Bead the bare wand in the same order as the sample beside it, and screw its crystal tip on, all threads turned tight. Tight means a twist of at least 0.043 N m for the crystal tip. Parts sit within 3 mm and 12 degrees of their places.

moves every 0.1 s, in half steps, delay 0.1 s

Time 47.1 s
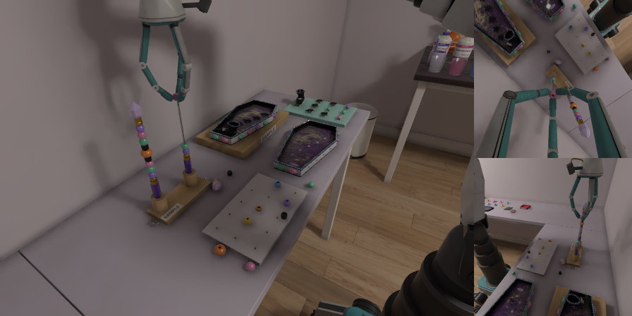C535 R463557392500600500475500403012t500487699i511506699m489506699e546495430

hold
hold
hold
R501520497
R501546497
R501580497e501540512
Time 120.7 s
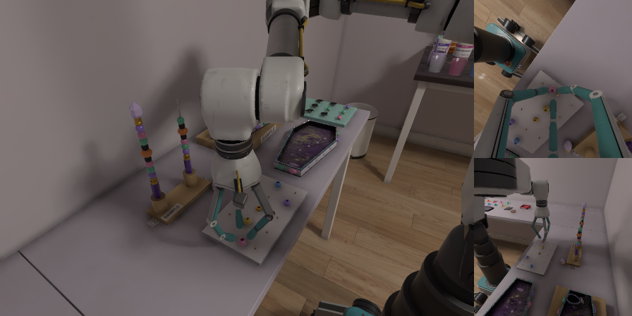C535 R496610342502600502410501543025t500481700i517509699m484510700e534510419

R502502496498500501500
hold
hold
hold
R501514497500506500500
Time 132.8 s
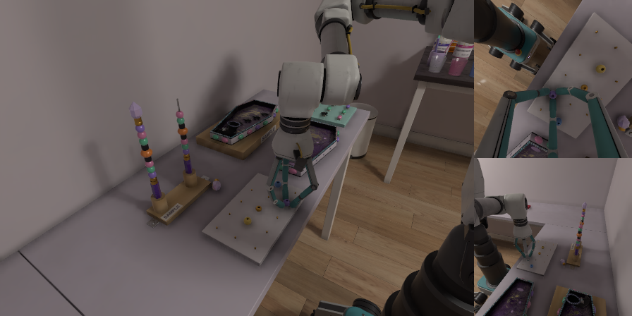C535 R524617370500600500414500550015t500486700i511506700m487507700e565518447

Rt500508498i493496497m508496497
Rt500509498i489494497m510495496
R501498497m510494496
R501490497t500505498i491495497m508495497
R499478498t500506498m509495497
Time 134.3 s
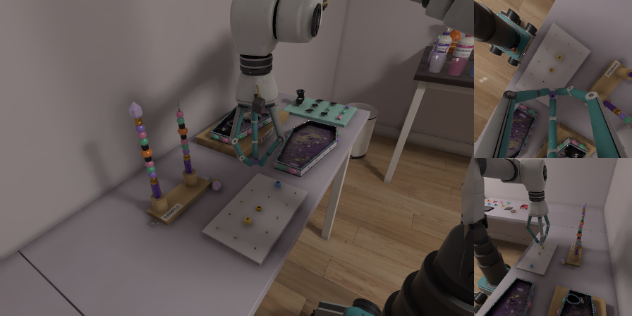C535 R504589378500600500414500550013t500486700i510506700m488506700e563499444

R397400534
R398400535t500505498m506498498
R398398535
R400398534
R400400534e456468453
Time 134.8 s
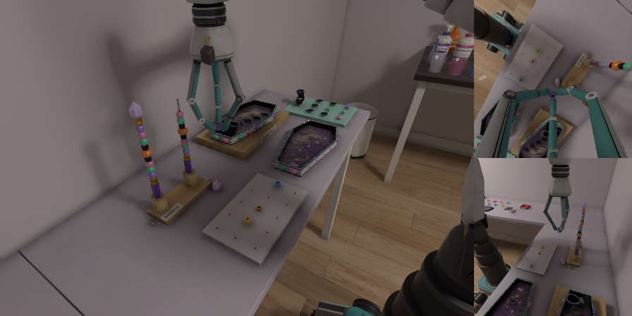C535 R483569385500600500414500550013t500487699i510506700m488506700e557491438

R405404531e454470449
R419418526e456470450
R437436518e467484462
R463458510e479490476
Re490498490
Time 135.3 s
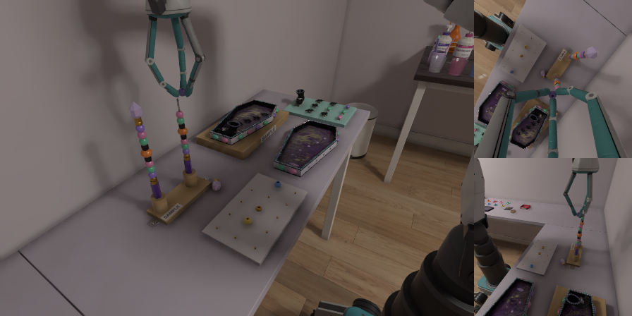C535 R465552391500600500414500550013t500487699i510506700m488507700e549485429

R496492501
hold
hold
Ri492496497
hold
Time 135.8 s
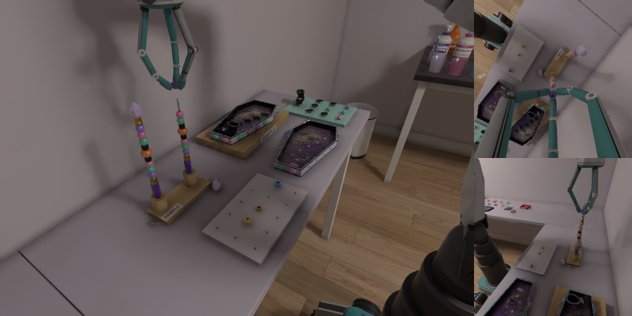C535 R463550392500600500414500550013t500487699i510506700m488507700e548485427

R501502497
R501508497
R501512497
R501514497
R499514496
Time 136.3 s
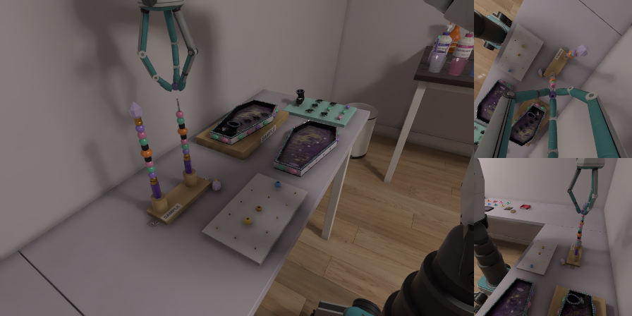C535 R463551392500600500414500550013t500487699i510507700m488507700e548485427

R499514496
R501514497
R501514497
R501514497
R501514497
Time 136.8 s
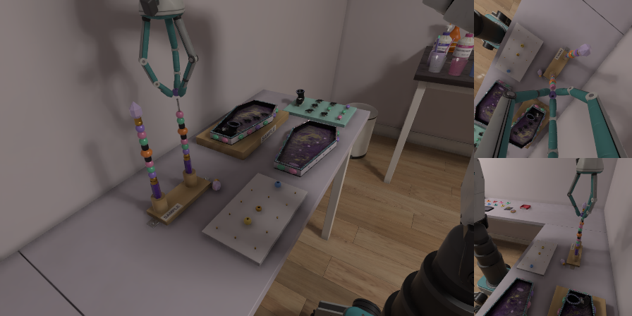C535 R463554392500600501414500550013t500487699i510507700m488507700e548487428

R501514497
R501512497
R501508497
hold
hold
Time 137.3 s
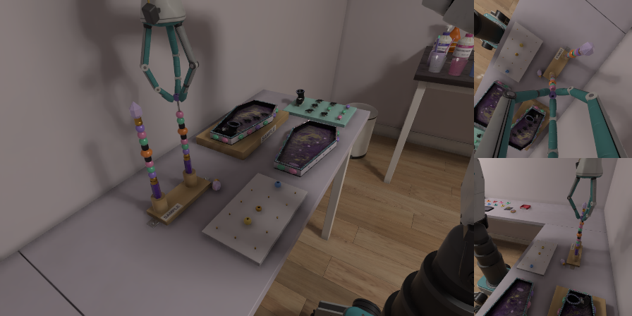C535 R463557392500600500414500550013t500487699i510507700m488507700e547488428

hold
R501514497
R501528497
R501536497
R501532497e498514504
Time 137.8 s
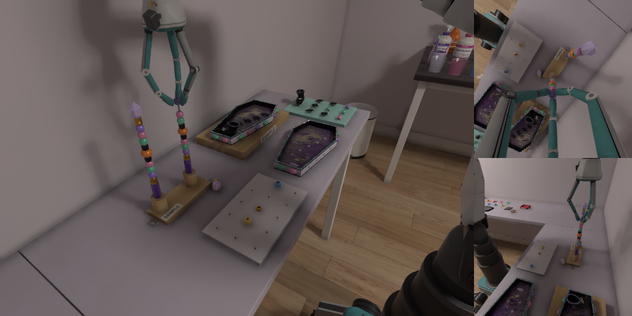C535 R463560392500600500414500550013t500487699i510507700m488507700e547490429

R501520497
hold
hold
hold
hold
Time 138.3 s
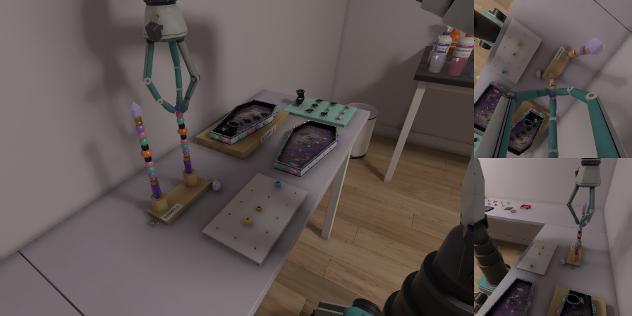C535 R463563392500600500414500550013t500487699i510507700m488507700e547491429

Rt500500501i496497499m503500500
Rt500483504i515508505m484511505
Rt500448506i535519506m464521507
Rt500435502i562535502m449529503
Rt500445497i555532496m448529495
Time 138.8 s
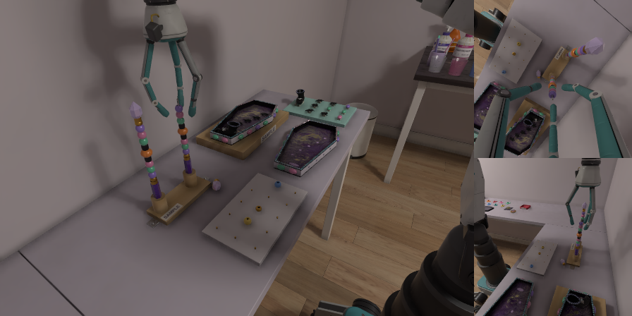C535 R463563392500600500414500550076t500450706i534520706m463522706e547491429

Rt500467494i538522493m463521493
hold
hold
Rm498501499
R502488496t500505500i495497500m504497500
R502470496t500511500i490494500m509494500
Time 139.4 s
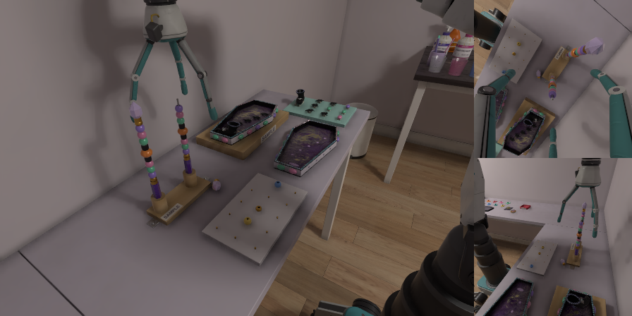C535 R463563392500600500414500550175t500404700i583548700m417548700e547491429

R502452496t500511500i490494500m510494500
R502442496t500511500i491495500m509495500
R507456493t500511500i490495500m509495500
R517482486t500511500i490495500m509495500
R533518478t500511500i491494500m509495500
